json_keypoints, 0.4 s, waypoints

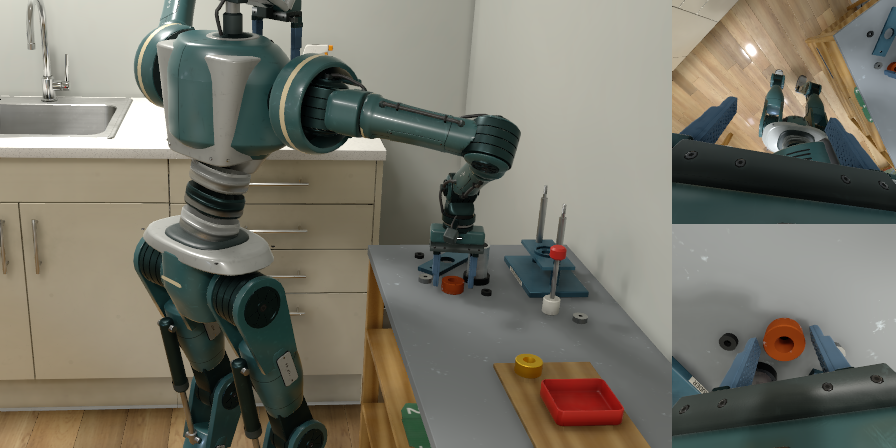R 355 -333 843, 0 -1 -100, -64 77 0, 62. L 260 126 1270, 0 0 -100, 0 -100 0, 110. Base. Camera -1093 -1340 1626, 68 64 -36, 69 -72 4
{"right": {"points": [355.5, -332.6, 962.9, 381.4, -365.1, 843.1, 329.1, -301.8, 842.7]}, "left": {"points": [259.4, 126.6, 1390.2, 259.7, 61.4, 1270.3, 259.4, 191.4, 1270.1]}, "base": [0.0, 0.0, 0.000]}

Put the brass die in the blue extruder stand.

{"right": {"points": [355.3, -332.7, 970.2, 381.2, -365.1, 850.4, 328.9, -301.8, 850.1]}, "left": {"points": [259.3, 126.6, 1390.4, 259.6, 61.4, 1270.5, 259.3, 191.4, 1270.2]}}
